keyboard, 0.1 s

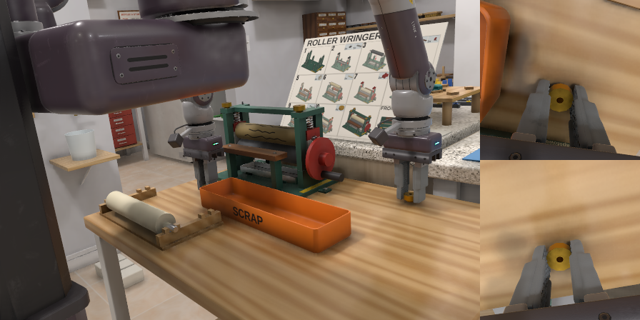R 308 304 756, -1 100 0, -63 0 78, 24. L -110 303 935, -1 100 -1, -70 0 71, 24. Base. Camera 324, -3 26 97, 99 10 0

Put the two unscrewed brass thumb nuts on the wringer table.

R> a1 f1 x24 L> f1 x24
